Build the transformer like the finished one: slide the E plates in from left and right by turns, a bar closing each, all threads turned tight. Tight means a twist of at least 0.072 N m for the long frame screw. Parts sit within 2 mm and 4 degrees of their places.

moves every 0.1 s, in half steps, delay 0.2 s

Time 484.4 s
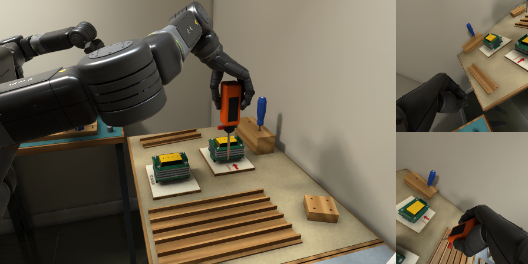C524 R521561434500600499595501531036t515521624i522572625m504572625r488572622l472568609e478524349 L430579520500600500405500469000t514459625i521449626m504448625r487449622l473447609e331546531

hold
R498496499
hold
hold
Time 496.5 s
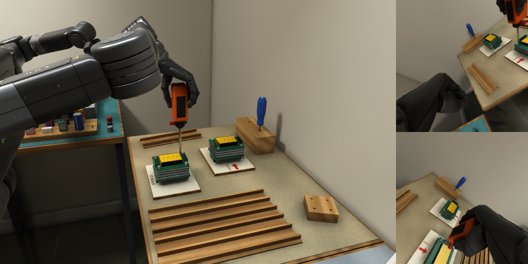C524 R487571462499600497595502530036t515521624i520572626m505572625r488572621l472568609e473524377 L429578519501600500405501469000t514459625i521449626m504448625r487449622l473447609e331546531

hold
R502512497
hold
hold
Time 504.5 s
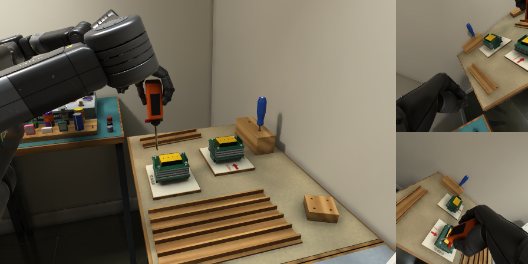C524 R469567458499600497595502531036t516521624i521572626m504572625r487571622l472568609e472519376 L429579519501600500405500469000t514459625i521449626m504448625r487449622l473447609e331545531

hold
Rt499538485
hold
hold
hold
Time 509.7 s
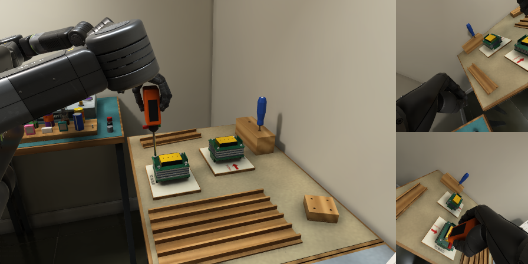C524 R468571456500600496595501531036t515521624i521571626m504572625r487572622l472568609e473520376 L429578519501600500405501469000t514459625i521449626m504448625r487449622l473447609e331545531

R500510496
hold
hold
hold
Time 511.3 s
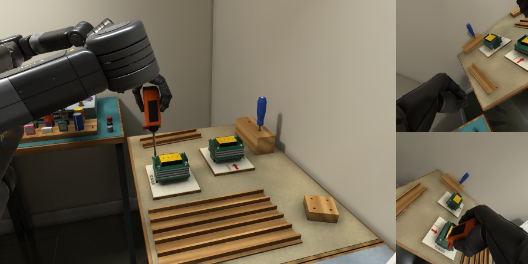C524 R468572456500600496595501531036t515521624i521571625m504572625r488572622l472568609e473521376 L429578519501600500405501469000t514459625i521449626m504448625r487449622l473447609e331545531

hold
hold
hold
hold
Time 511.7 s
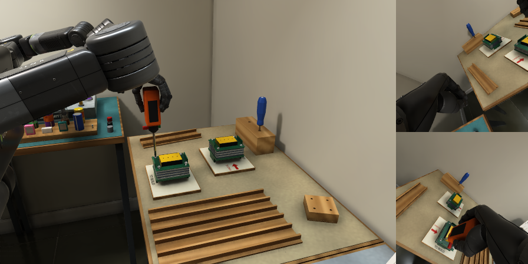C524 R468572456500600496595501531036t515521624i521571625m504572625r488572622l472568609e473521376 L429578519501600500405501469000t514459625i521449626m504448625r487449622l473447609e331545531

R502510497
hold
R500510496
hold
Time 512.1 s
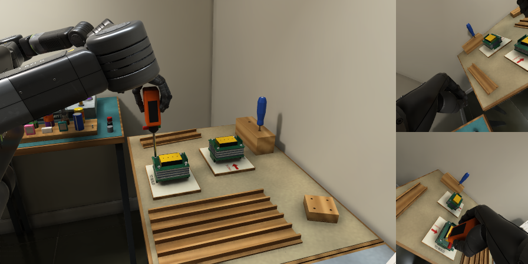C524 R468572456500600496595501531036t515521624i521571625m504572625r488572622l472568609e473521376 L429578519501600500405501469000t514459625i521449626m504448625r487449622l473447609e331545531

Re498498503
R501510498
hold
R499510497
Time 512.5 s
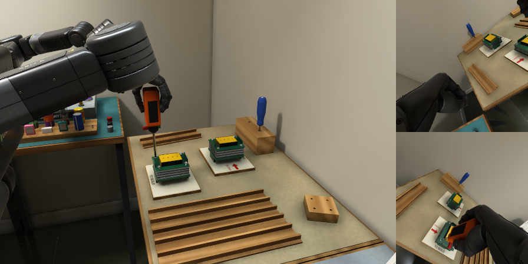C524 R468572456500600496595501531036t515521624i521571625m504572625r488572622l472568609e473520376 L429578519501600500405501469000t514459625i521449626m504448625r487449622l473447609e331545531

R500510496
R500510496499502502500
hold
hold
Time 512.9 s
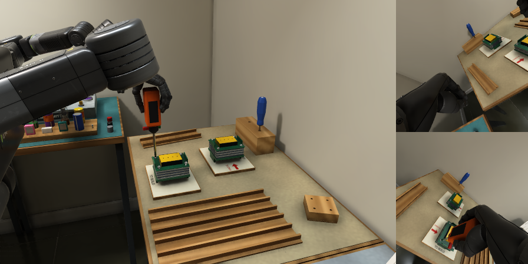C524 R468572456500600496595501531036t514520624i521571625m504572625r488572622l472568609e472520376 L429578519501600500405501469000t514459625i521449626m504448625r487449622l473447609e331546531

Rt508540486i499481494r500493498
hold
Rt515541485i499484495r500492498
Rt518542485i499486496r499493499
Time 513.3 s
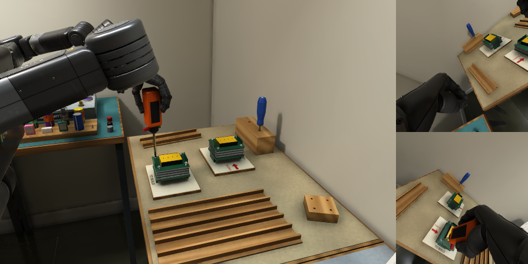C524 R468573456500600495595501531036t506519624i521568625m504572625r488576622l472568609e472520376 L429578519501600500405501469000t514459625i521449626m504448625r487449622l473447609e331546531

Rt520542485
hold
Rt521543485i498486496
Rt522543484
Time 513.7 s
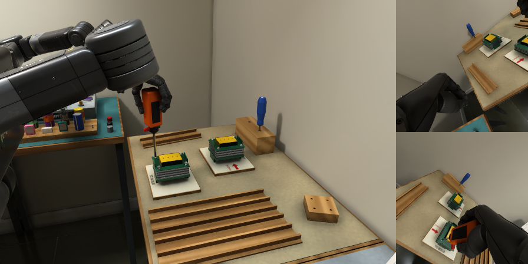C524 R468573456500600495595501532036t505519623i522567624m505572625r488577622l472568609e473520376 L429578519501600500405501469000t514459625i521449626m504448625r487449622l473447609e331546531

hold
Rt523543484
hold
Rt524543483
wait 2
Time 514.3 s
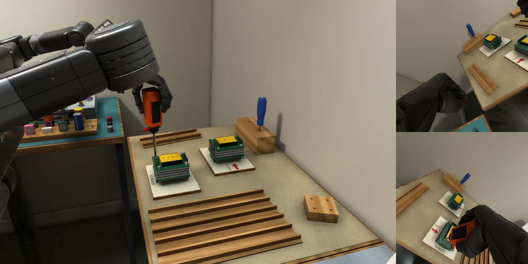C524 R468573456500600495594501533036t507519624i521567625m505572625r487577622l472568609e473520375 L429578519501600500405501469000t514459625i521449626m504448625r487449622l473447609e331546531

hold
hold
hold
Ri498483494m499488496r500493499
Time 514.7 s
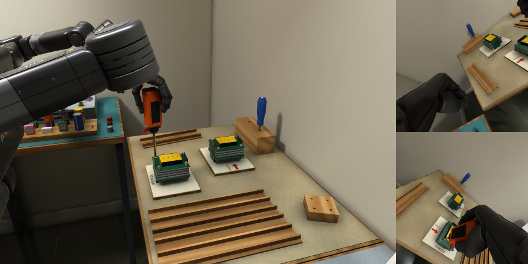C524 R468573456500600496594501533036t509519624i521568625m505572625r487576622l472568609e473520375 L429578519501600500405501469000t514459625i521449626m504448625r487449622l473447609e331546531

R502510497500504500500
R499508497500490500500
R498508496499476502500
R498508496499466502500
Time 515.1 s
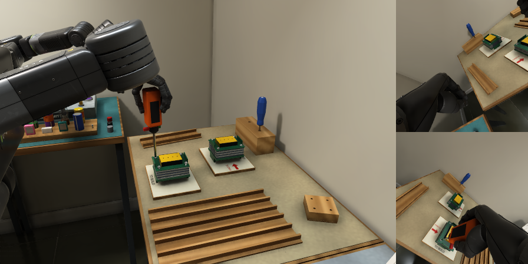C524 R468573456500600496594501534036t512520624i520569625m504572625r487575622l472568609e473520375 L429578519501600500405501469000t514459625i521449626m504448625r487449622l473447609e331546531

R498508496500464500500t516541484i499480495r500494499
R496508495500462500500
R496508495499464502500t510539485i500477494r501495499
R496508495499478502500t507537486i501475493
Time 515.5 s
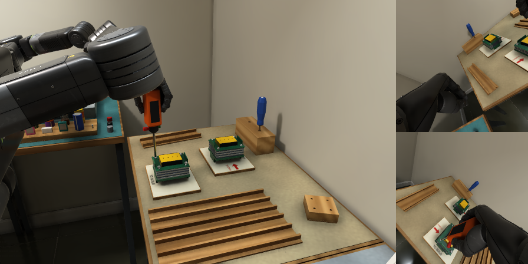C524 R467573456502600496583501556035t521522624i519573625m504572625r486571621l472568609e475522370 L429578519501600500405501469000t514459625i521449626m504448625r487449622l473447609e331546531

R497508498t503535486e500498496
R497508498500500500500t500535486i500474492
hold
Rt498535486r500498500
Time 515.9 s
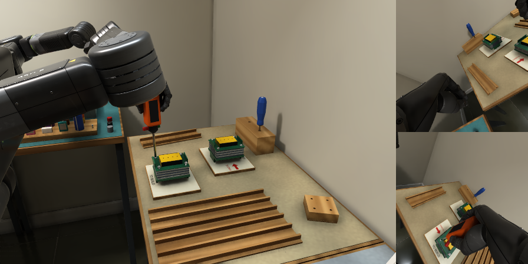C524 R467573456502600496575501567034t527524624i520574626m503571624r487568621l472568609e476523366 L429579519501600500405500469000t514459625i521449626m504448625r487449622l473447609e331546531

Rt497535486
hold
R500508496499500502500t496535487r501497500
R500506496499498502500t495536487
hold
R500502496t494536486r500497499
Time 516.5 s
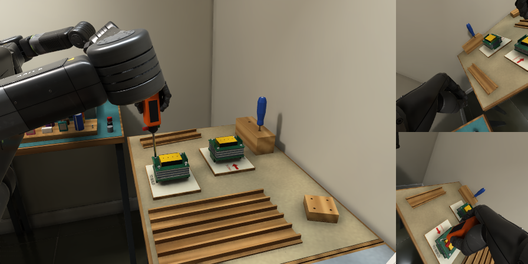C524 R467573456502600496574501567034t525523624i518574625m503571624r487568621l472568609e476523366 L429578519501600500405501469000t514459625i521449626m504448625r487449622l473447609e331546531

R499500497
R499496497t493537486i502475493
R499490497
R499484497t494537486
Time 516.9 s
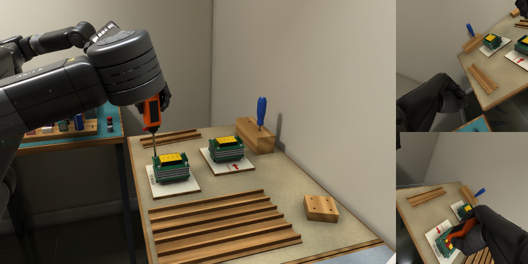C524 R467572455502600496574501567034t522523624i518573625m503571624r487568621l472568609e476523365 L429578519501600500405501469000t514459625i521449626m504448625r487449622l473447609e331546531

R499478497
R499478497
R499478497
R500480496t497538485i500477493
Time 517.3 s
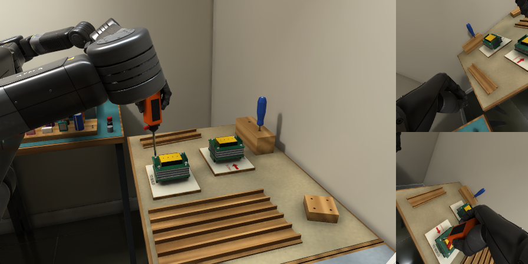C524 R467571455502600496574502567036t517521625i520572626m503572625r487571622l472568609e476522365 L429578519501600500405500469000t514459625i521449626m504448625r487449622l473447609e331546531

R504482493500504500500
R509486486500512500500
R513492475500522500500
R516496467500530500500
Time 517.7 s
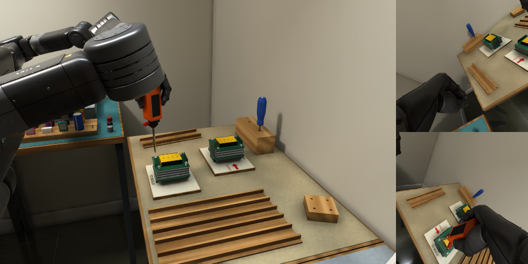C524 R467567455502600496574502567036t515521624i521571625m503572625r487572622l472568609e475521365 L429578519501600500405500469000t514459625i521449626m504448625r487449622l473447609e331546531

R519496462500536500500
R520496461500536500500
R521496463498536499500
R517498468498530499500
